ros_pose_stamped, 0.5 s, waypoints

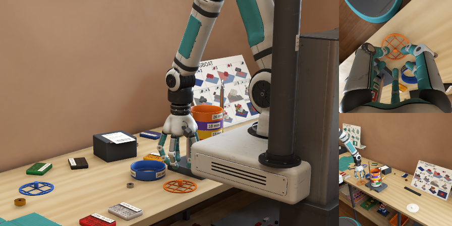R 414 -42 85, 0 0 -100, 100 -2 0, 53, tips 0 -34 146, 32 -11 147, 20 28 147, -20 28 147, -32 -11 147. Base. Camera -637 1180 646, 65 -72 -25, -74 -67 0
pose: {position: {x: 0.4145, y: -0.0421, z: 0.0852}, orientation: {x: 0.713, y: 0.702, z: -0.001, w: 0.001}}
gripper: {position: 0.0528}
thumb: {thumb_x: 0.0000, thumb_y: -0.0344, thumb_z: 0.1465}
index: {index_x: 0.0324, index_y: -0.0107, index_z: 0.1467}
middle: {middle_x: 0.0205, middle_y: 0.0278, middle_z: 0.1467}
ring: {ring_x: -0.0202, ring_y: 0.0276, ring_z: 0.1467}
little: {little_x: -0.0324, little_y: -0.0105, little_z: 0.1465}
base: {forward: 0.0000, left: 0.0000, turn_left: 0.000}

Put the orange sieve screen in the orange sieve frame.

pose: {position: {x: 0.4152, y: -0.0433, z: 0.0314}, orientation: {x: 0.713, y: 0.702, z: -0.001, w: 0.000}}
gripper: {position: 0.0344}
thumb: {thumb_x: 0.0000, thumb_y: -0.0247, thumb_z: 0.1465}
index: {index_x: 0.0229, index_y: -0.0070, index_z: 0.1468}
middle: {middle_x: 0.0147, middle_y: 0.0201, middle_z: 0.1468}
ring: {ring_x: -0.0145, ring_y: 0.0199, ring_z: 0.1468}
little: {little_x: -0.0230, little_y: -0.0075, little_z: 0.1466}
base: {forward: 0.0000, left: -0.0001, turn_left: 0.000}
